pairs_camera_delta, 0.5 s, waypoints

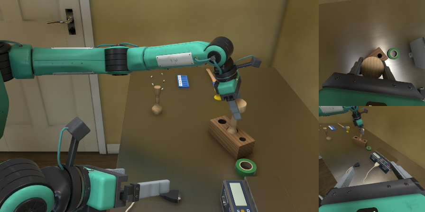R -37 135 524, 69 10 71, 72 1 -70, 110. L 255 14 926, 39 83 39, -35 53 -78, 54. Camera 650, 2 -84 -54

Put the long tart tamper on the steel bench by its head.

R: position x=+0 y=+0 z=+0 rotation rx=+0.0 ry=+0.0 rz=-0.1 | L: position x=+1 y=-51 z=-34 rotation rx=-0.3 ry=+0.0 rz=+0.1 grip=-10
